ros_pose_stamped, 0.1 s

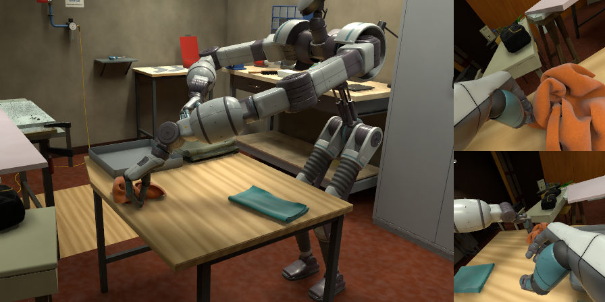R 641 -107 905, -7 76 -64, 100 10 1, 40, tips 21 28 153, 30 88 154, 6 88 154. L 1003 91 741, 1 -1 -100, -100 -1 -1, 0, tips 20 -53 154, 27 -65 155, 6 -60 154. Base. Camera 1519 1389 1372, -53 -79 -31, -83 55 3
right_pose: {position: {x: 0.6410, y: -0.1067, z: 0.9049}, orientation: {x: -0.608, y: -0.672, z: -0.286, w: 0.312}}
right_gripper: {position: 0.0396}
right_thumb: {thumb_x: 0.0213, thumb_y: 0.0280, thumb_z: 0.1533}
right_index: {index_x: 0.0297, index_y: 0.0877, index_z: 0.1545}
right_middle: {middle_x: 0.0057, middle_y: 0.0883, middle_z: 0.1543}
left_pose: {position: {x: 1.0025, y: 0.0908, z: 0.7407}, orientation: {x: 0.712, y: -0.702, z: 0.005, w: 0.000}}
left_gripper: {position: 0.0000}
left_thumb: {thumb_x: 0.0199, thumb_y: -0.0532, thumb_z: 0.1536}
left_index: {index_x: 0.0268, index_y: -0.0652, index_z: 0.1551}
left_middle: {middle_x: 0.0060, middle_y: -0.0600, middle_z: 0.1543}
base: {forward: 0.0000, left: 0.0000, turn_left: 0.000}

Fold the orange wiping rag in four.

right_pose: {position: {x: 0.6416, y: -0.1066, z: 0.9046}, orientation: {x: -0.608, y: -0.672, z: -0.286, w: 0.312}}
right_gripper: {position: 0.0400}
right_thumb: {thumb_x: 0.0213, thumb_y: 0.0277, thumb_z: 0.1533}
right_index: {index_x: 0.0296, index_y: 0.0879, index_z: 0.1545}
right_middle: {middle_x: 0.0057, middle_y: 0.0886, middle_z: 0.1543}
left_pose: {position: {x: 1.0030, y: 0.0917, z: 0.7373}, orientation: {x: 0.712, y: -0.702, z: 0.004, w: 0.000}}
left_thumb: {thumb_x: 0.0254, thumb_y: -0.0861, thumb_z: 0.1381}
left_index: {index_x: 0.0282, index_y: -0.0415, index_z: 0.1444}
left_middle: {middle_x: 0.0068, middle_y: -0.0499, middle_z: 0.1486}
base: {forward: 0.0000, left: 0.0001, turn_left: 0.000}
